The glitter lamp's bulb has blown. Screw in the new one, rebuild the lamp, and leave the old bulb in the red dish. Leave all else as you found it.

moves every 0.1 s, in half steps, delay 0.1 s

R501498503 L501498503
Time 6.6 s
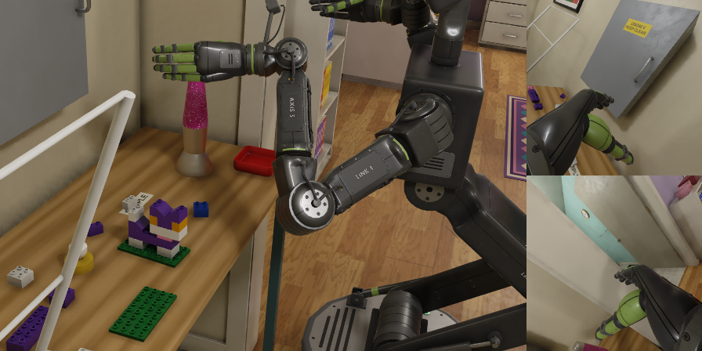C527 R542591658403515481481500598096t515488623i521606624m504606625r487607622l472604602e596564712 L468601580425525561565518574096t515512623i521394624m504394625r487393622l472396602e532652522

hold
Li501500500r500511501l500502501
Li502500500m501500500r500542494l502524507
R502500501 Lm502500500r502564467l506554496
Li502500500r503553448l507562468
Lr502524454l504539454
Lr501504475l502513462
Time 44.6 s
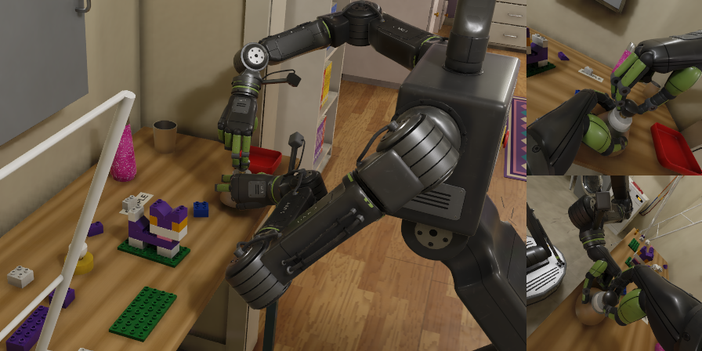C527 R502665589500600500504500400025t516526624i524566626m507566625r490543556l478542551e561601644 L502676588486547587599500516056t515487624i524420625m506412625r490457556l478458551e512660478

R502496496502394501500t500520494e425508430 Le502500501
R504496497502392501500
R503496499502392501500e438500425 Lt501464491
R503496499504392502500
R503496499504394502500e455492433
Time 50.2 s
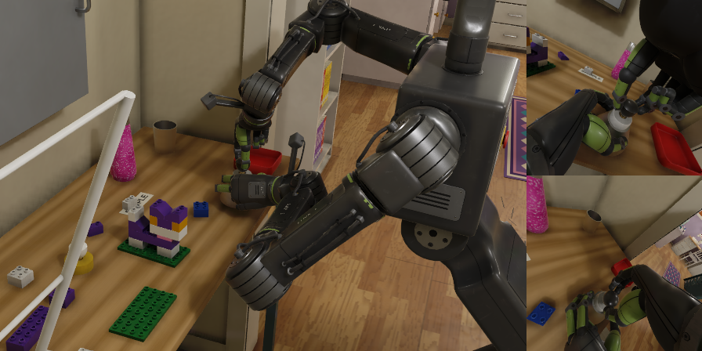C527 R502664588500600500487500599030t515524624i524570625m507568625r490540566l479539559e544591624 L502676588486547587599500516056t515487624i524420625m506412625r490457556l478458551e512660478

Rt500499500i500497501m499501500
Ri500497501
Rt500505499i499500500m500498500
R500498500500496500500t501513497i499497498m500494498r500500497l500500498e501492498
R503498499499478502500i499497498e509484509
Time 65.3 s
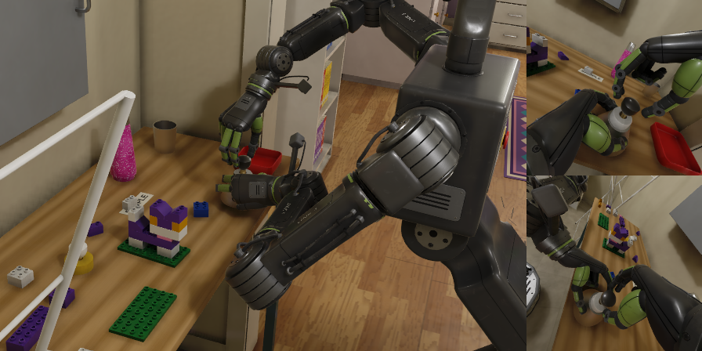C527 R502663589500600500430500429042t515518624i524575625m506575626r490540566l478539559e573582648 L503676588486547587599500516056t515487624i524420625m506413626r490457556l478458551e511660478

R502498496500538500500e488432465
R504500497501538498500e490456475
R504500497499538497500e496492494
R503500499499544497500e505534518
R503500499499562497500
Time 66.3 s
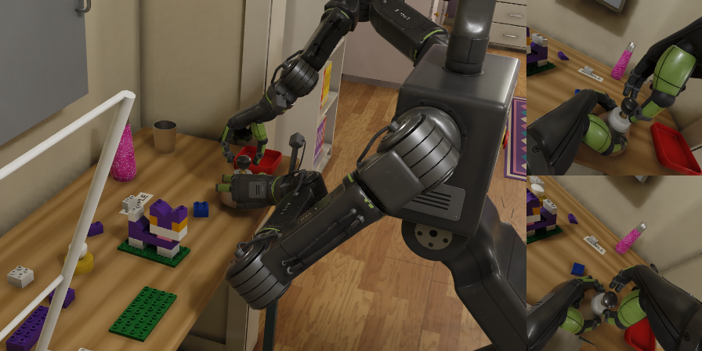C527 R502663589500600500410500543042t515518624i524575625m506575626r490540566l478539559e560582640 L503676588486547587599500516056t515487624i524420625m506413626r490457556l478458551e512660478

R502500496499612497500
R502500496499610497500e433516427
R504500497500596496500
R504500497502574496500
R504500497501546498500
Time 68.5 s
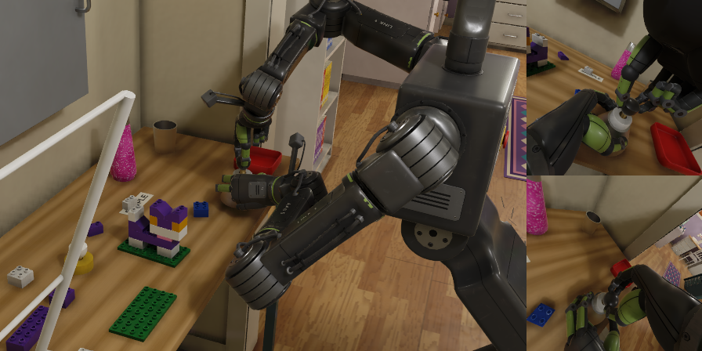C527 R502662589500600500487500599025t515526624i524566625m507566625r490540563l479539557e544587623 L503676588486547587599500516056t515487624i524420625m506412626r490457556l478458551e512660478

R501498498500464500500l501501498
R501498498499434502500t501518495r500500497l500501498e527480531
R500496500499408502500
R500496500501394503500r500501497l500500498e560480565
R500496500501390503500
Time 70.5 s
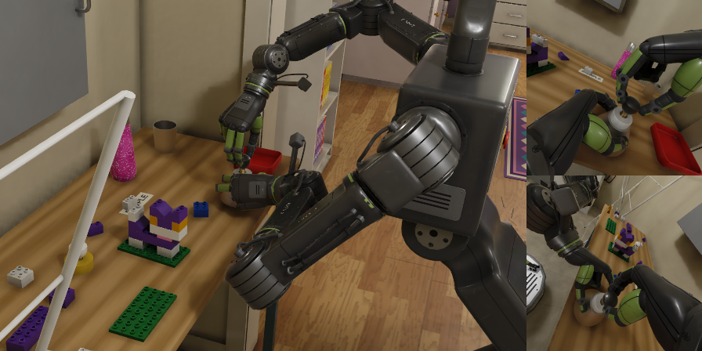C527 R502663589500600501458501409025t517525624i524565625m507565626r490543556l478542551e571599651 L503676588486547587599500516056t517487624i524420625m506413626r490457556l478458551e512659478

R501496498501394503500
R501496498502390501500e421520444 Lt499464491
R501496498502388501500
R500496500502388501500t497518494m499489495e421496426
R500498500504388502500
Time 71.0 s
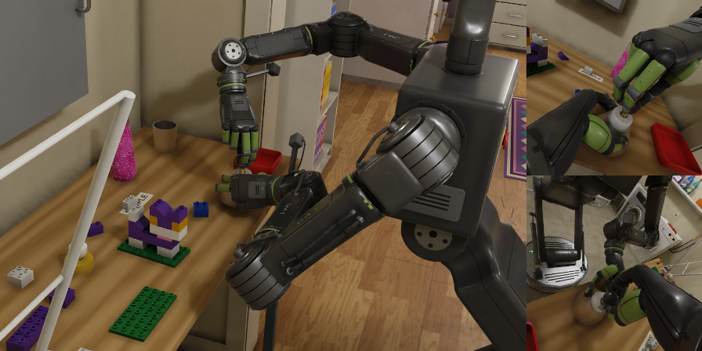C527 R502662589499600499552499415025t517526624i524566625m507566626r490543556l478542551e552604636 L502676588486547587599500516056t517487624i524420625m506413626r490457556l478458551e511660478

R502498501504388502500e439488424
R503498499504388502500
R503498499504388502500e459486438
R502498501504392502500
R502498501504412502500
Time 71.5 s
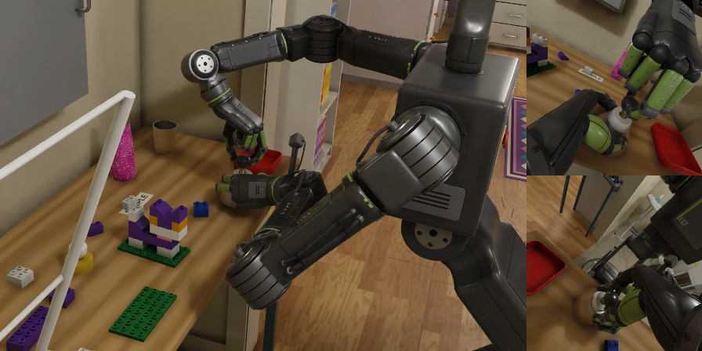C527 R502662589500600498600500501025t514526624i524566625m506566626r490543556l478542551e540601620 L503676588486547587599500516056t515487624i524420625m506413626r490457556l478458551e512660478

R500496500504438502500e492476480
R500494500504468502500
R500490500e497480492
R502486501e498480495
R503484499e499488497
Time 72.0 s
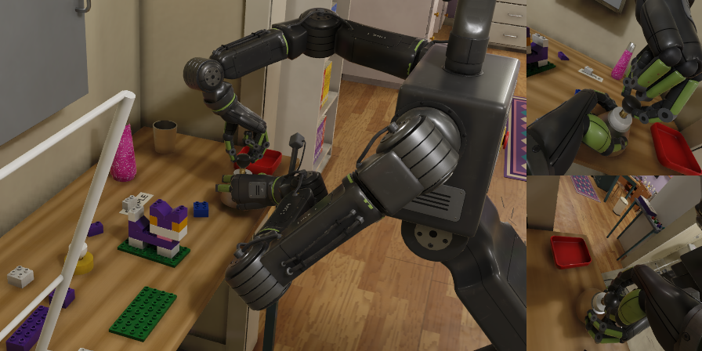C527 R502661589500600499592501538025t514526624i523565625m506566626r490543556l478542551e539595617 L503676588486547587599500516056t515487624i524420625m506413626r490457556l478458551e512660478

R503488499
R502492501
R502494501
hold
R503496499
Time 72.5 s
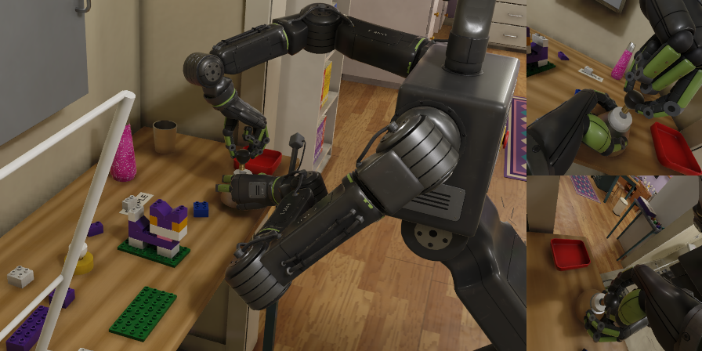C527 R502659589499600500593501538025t513526624i523565625m506566626r490543556l478542551e539594617 L503676588486547587599500516056t515487624i524420625m506413626r490457556l478458551e512660478

hold
hold
R502496501 Lt500466492i499519497
R504492502t502519495i499492498 Lt500483498i499509499m500509499
R506486501498504499500 Lt500501500i499500500m500500501
R518482504492518498500 Lt500502500i499497500m500498500
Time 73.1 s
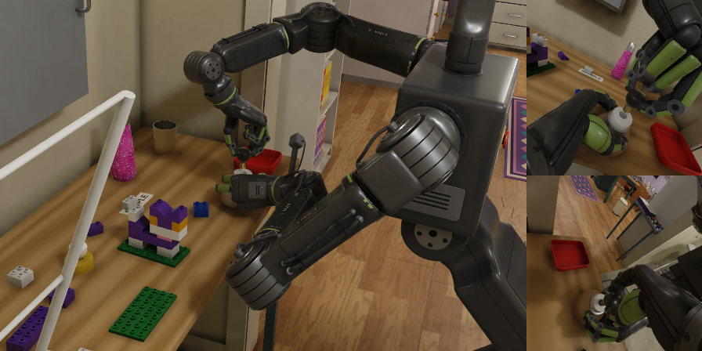C527 R502657589500600499593500537025t514526624i524565625m506566626r490543556l478542551e540594618 L503676588486547587599500516058t516489624i524420625m507412626r490457556l478458551e512660478

R533482510486532497500 Lt500503500i500495500m500495500
R552488516479550497500e546506574 L502496496t499512499i500488500m500488499r500501502l500501502
R565496523472566498500e571510597 L503490490t499513499i500489500m500488499r500501504l500501503
R572504526466578501500e600520614 L504482478t499509500i500493500m500495500r500503505l501502506
R575508530464584505500e631534619 L505472462t500501500m500503500r500501506l500500504
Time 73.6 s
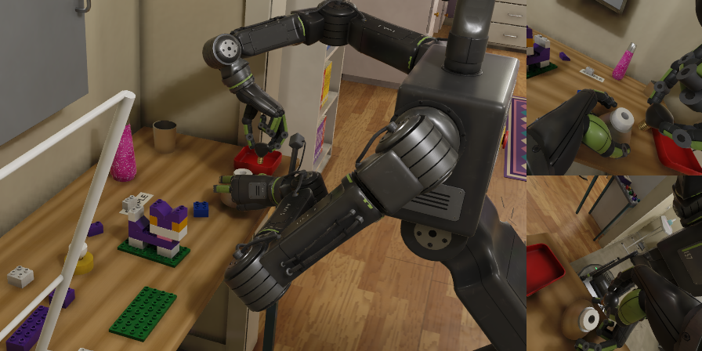C527 R516656593495598479599503486025t514526624i524565625m506566626r490543556l478542551e556596640 L503675585486547587599500516084t515502624i524407626m507400625r490459559l478460554e511660476

R572512535464586509500e658536610 L500456451500496500500t500497501m500507500l500500502
R565514541465586516500e676530590 L491440445500494500500r500499504l500500502e494482479
R552518548470586521500e687532564 L480432441496494500500t500498500r500500502e475472464
R538516554473584524500e682528538 L468420442496492500500r500500502e467458466
R514518562479578525500 L458414444496488498500l501500502e468452473
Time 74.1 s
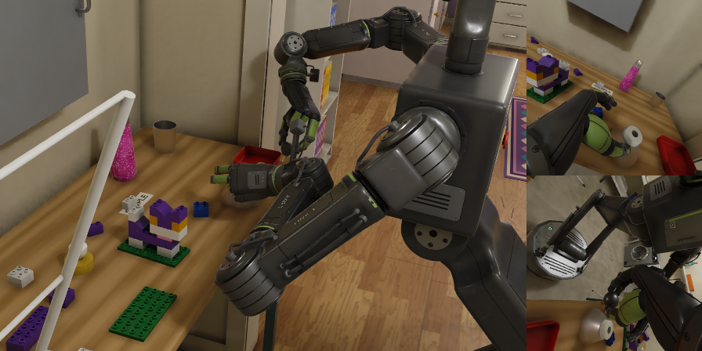C527 R530660604456585470558502419025t514526624i524565625m506566626r490543556l478542551e603604661 L499659571481549585598501521077t515499624i524407626m507407625r490459565l478460558e506652466

R493522570485570526500 L454418444495488497500e472452475
R468520575489558522500 L450420442494486499500e472448471
R450518576494546517500 L448426439494486499500l500501501e479448465
R443516568497532514500 L443436434495484497500e485448457
R445510553499520511500 L439444428495484497500e493450450
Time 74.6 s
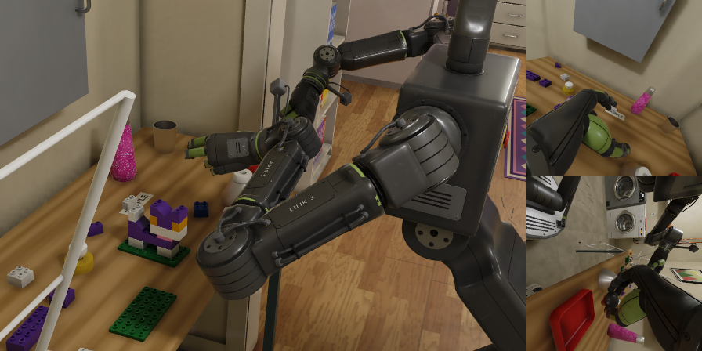C527 R520665625431572492512500401025t514526624i524565625m506566626r490543556l478542551e619607660 L484639554472554579594500534077t515499624i524407626m507407625r490459566l478461560e500638456

R458506535500512504500t503519495i499491498 L437454425493482496500e499454446
R473502523501506503500 L436468422493482496500e508458442
R487498509 L434484421493482496500e517464437
L435500419492482498500e525470439
L436518422493482496500e531478442
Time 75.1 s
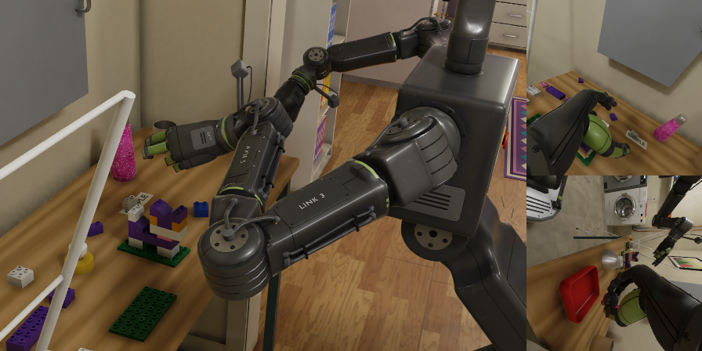C527 R513666631429570495506500400025t515526624i524565625m506566626r490543556l478542551e615608661 L466633534461561569587500549077t515499624i524407626m507407625r490459566l478461560e503628440

L437532425495482497500e533486447
L439546428495482497500e531492455
L443558430493482496500e528498465
L447566436494484495500e525500472
L451570441495486496500
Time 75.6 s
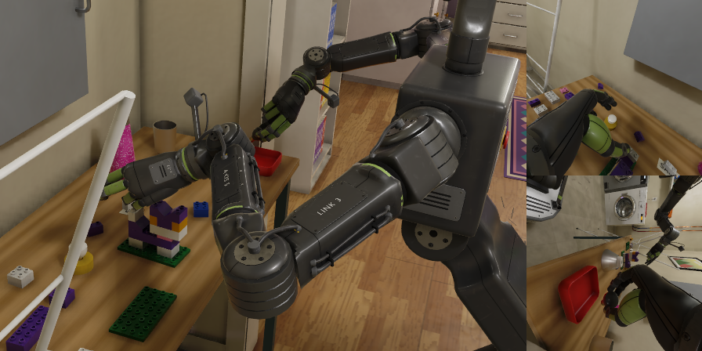C527 R513666630429570496506500400025t515526624i524565625m506566626r490543556l478542551e615608661 L449647514454566559579500562077t515499624i524407626m507407625r490459566l478461560e511625429

L458566449496488498500
L467556457496490498500
L477540469498492499500
L487526480498496499500
L495512491498498499500
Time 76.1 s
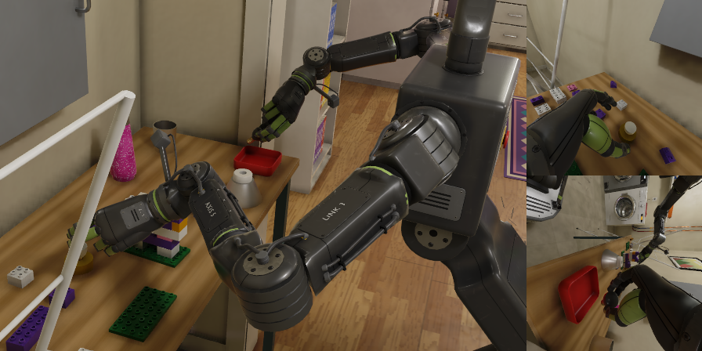C527 R513666630429571496506500400025t515526624i524565625m506566626r490543556l478542551e615608661 L440661504450568554573500568077t515499624i524407626m507407625r490459566l478461560e514627426

hold
hold
hold
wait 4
R503506499 L498504504t500488500i499511500m500512500
R502514496 L490514511
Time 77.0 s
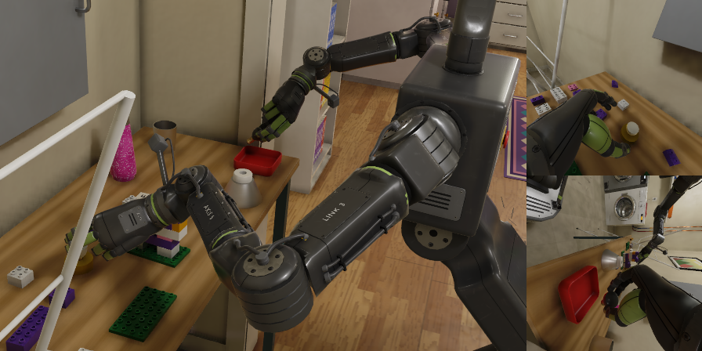C527 R513667630429570496506500400025t515526624i524565625m506566626r490543556l478542551e615608660 L439662504450569553573500568073t515497624i524409626m507409625r490459566l478461560e514628427

R502524496t500519495i498491497 L481524520t500494500i500511500m500511500
R500534496 L476532526t500496500i500504500
R501540498 L473538529t500496500i500501500
R501538498 L473538529t501485499i499505500m499506499r500500498l501499498e482524536
R501530498 L478530523t500497500i500503500m500502500r500501500l501500500e485518531
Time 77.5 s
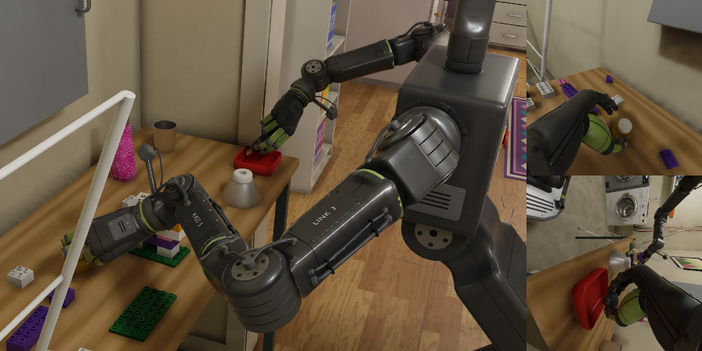C527 R513676630429570495506500400025t514525624i524564625m506566626r490543556l478542551e612611660 L433671512451569553573500568049t515484624i523420626m507421625r490459565l479461559e510635435

R501522498 L485520517t500503500i501500500m500499500e489514522
R503512499 L493512510i501498500l500500501
R503504499 L496504505r500500501
R502500501 L497500501t500501500
L500500500
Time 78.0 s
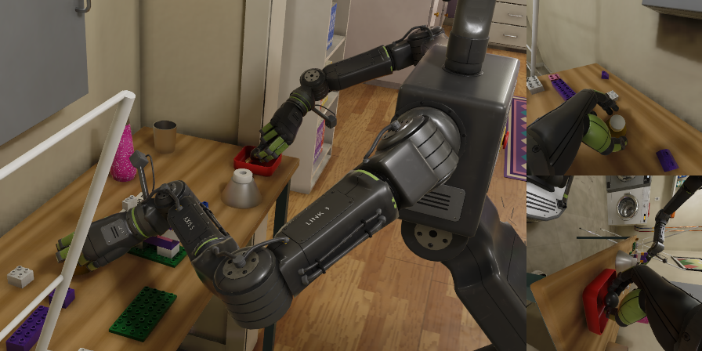C527 R513680630429570495506500400025t514525624i524564625m506565625r490543556l478542551e612613660 L430675514450569553573500568052t515487624i524420626m506420625r490460566l479461560e508637439

L500500500
Rt502519494m501490496
hold
hold
hold
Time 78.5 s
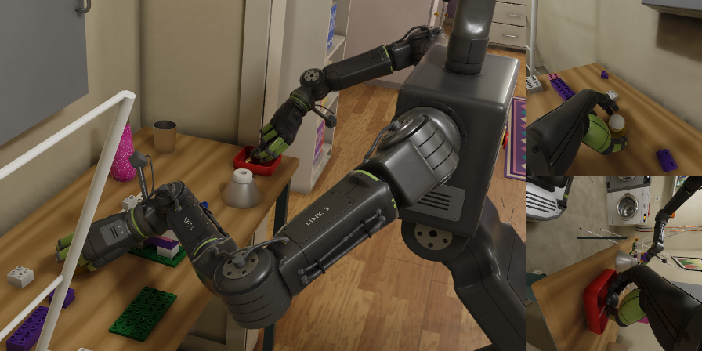C527 R513680630429570495507500400025t515525624i524564625m507566625r490543556l478542551e612613660 L430675515450569553573500568052t515487624i524420626m506420625r490460566l479461560e508637439

hold
L501498498
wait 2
Rt501510498i499495499m500495499 L502498496t500495500i500505500m500505500
Rt500501500i500499500m500499500
Rt500498500i500502500m500502500 Lt500495500i500506500m500505500
Rt500497500i500503500m500503500 L500500500t500496500i500506500m500505500
Lt500496500i500506500m500505500
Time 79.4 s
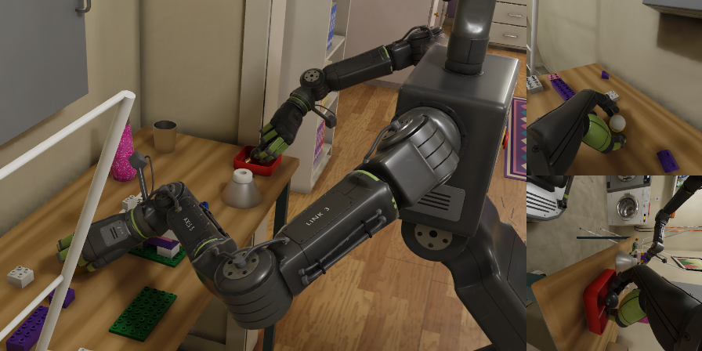C527 R513680630429570495506500400029t514523624i524566625m507567626r490543556l478542551e612613660 L430675514450569553573500568041t515482624i524426626m506425625r490460566l479461560e508637439

R501496498 Li500506500m500505500
R502490496t500501500i500502500m500502500r500499501l500499501 Lt500496500i500507500m500505500
R505480498t500502500 Lt500496500i500507500m500505500
R509466500501498498500 Lt500496500i500507499m500505500
R514456498501496498500r500499502l501498503 Lt500501500i499501499m500505500
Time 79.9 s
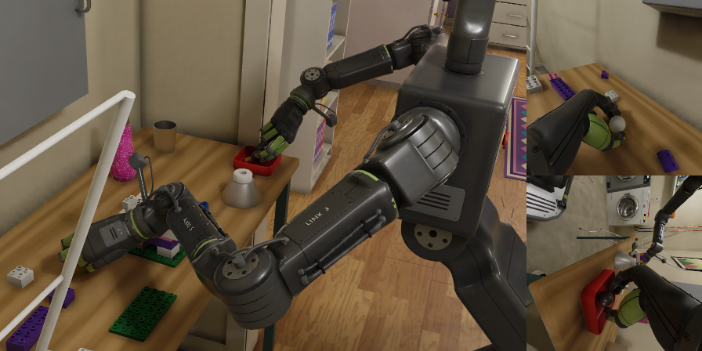C527 R514678630429571495507500400032t515523624i524569625m507570626r490542557l478541552e613612660 L429675514450569553573500568029t515478624i524435626m506433625r490460566l479461560e508637439

R528448493501486494500r500498506l501498503 Lm500502500
R545442491503474488500i499501500l501498504 Lt501491498i499505499m500502499r500500499l500500499
R565444485505460480500r500500504l500499505 L503496499t501482496i499509498m500504498r500500497l500500497
R580448481509448473500r500501503l500500504 L503492499l501500497
R587448478515438469500r500500502 L501484498i499509498m499505498r500500497
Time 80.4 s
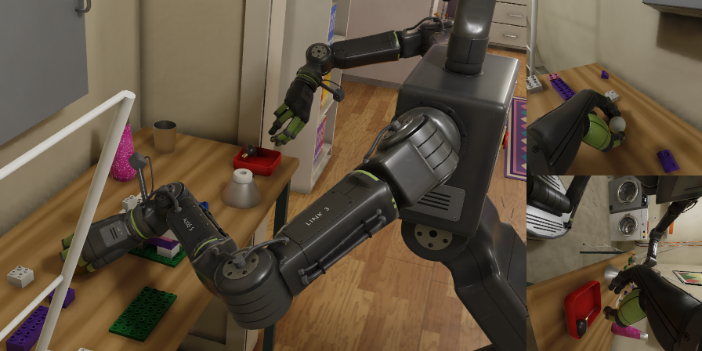C527 R526664627441578482530501405032t515524624i524570625m507571626r490541563l478539557e617607660 L430675514450569553573500568026t515477624i524436626m507435625r490460564l479461558e508637439

R587448473519430469500r500500502l501500502 L500478500m499506498r500500497l501499498
R578450469525424468500 L500474500l501500498
R561452465531420468500r500500501 L501472498i498510497r500500497l500500498
R530454466536420473500e399468493 L501478498t502484496r500500497l500500498
R498460468535424479500e374466481 L501486498m500507497l500500498
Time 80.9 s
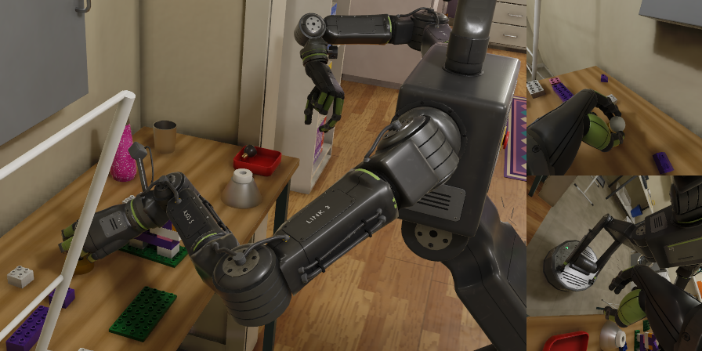C527 R547651620481595476583503445032t515524624i523570625m507571626r490541566l479539560e601601660 L429669514450569553573500568026t514476624i524436626m506435625r490460560l479460555e508635438

R459472469532432484500e365460467 L501490498t502483496r500499497l500499498
R429484472528444489500e363442449 Ll500499498
R408492479521460494500e379438439 L503496499
R399498488514474498500e396446431 Lt502482496r500499499l500499499
R405504494508484502500e413460433 Ll500499499
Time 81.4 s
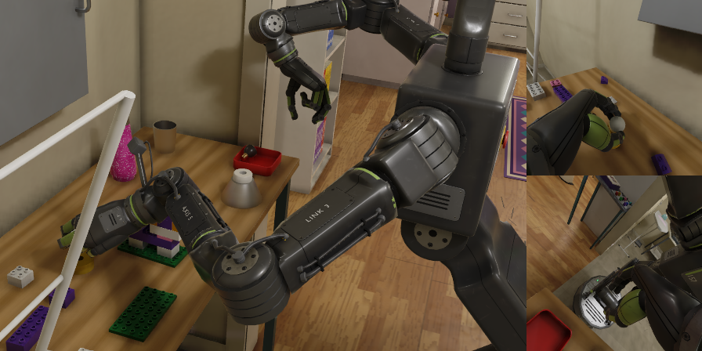C527 R530646615500600496600500494032t515524624i523570625m507571626r490541566l479539560e567587647 L429668514450569553573500568026t514476624i524436626m506435625r490459557l479459552e508634438

R417506497505490503500e431484442 Lr499499499
R440504500e451500458
R464506500
R484502501499498502500 Lr500498499
hold
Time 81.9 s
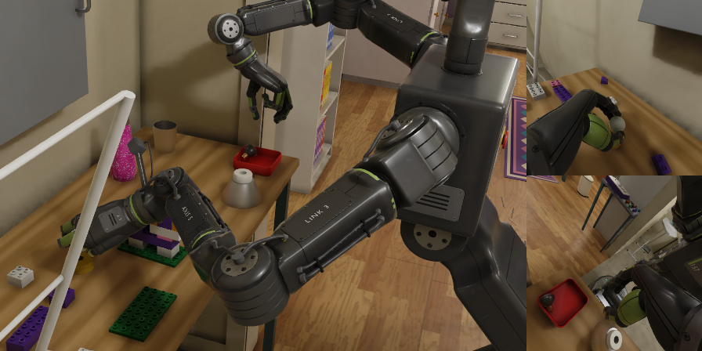C527 R513647614500600500600500500032t515524624i523570625m507571626r490541566l479539560e555586637 L429668514450569553573500568026t514476624i524436626m506435625r490458556l478458551e508635438

hold
hold
hold
hold
R504500502 L503496504
hold
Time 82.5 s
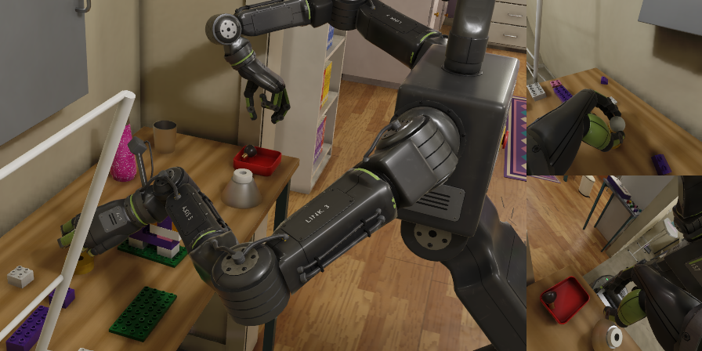C527 R513647614500600500600500501032t515524624i523570625m507571626r490541566l479539560e556586637 L429668514450569553573500568026t514476624i524436626m506435625r490457556l478458551e508635438

hold
R504498502
L502498501
hold
L504494506
L507486517500502500500
L513474533500504500500
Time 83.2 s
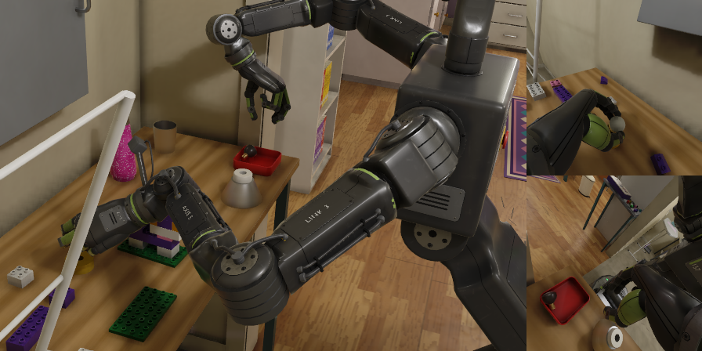C527 R513647615500600500600500501032t515524624i523570625m507571626r490541566l479539560e556586637 L430667515450569553573500568026t514476624i524436626m506435625r490457556l478458551e507635439

L519464552500504500500
L524454570500506500500e473498542
L532446585500508500500e467496553
L538444590500510500500e468498560
L545448591500512500500e472500566
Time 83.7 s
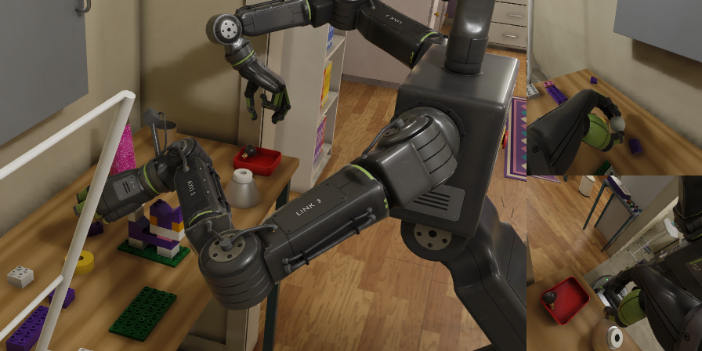C527 R513647615500600500600500501032t515524624i523570625m507571626r490541566l479539560e556586637 L436656533454569556577500564026t514476624i524436626m506435625r490457556l478458551e500635451

L550452589499510502500e474500567
L557458588500510500500e477500571
L564464587500512500500e482500574
L568470584500512500500e487502572
L574480581502512501500e492504572
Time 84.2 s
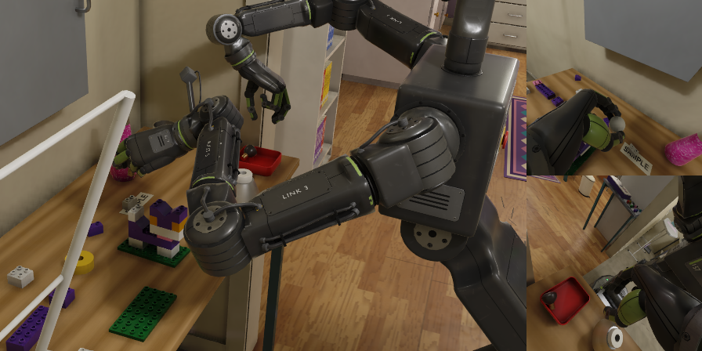C527 R513647615500600500600500501032t515524624i523570625m507571626r490541566l479539560e556586637 L452645557460569560583500555026t514476624i524436626m506435625r490457556l478458551e495635470

L581488575502512501500t503482496e497508570
L587498569500512500500e502510568
L591506564500512500500e508514566
L592514558500512500500e512518562
L595522551500512500500e518522560
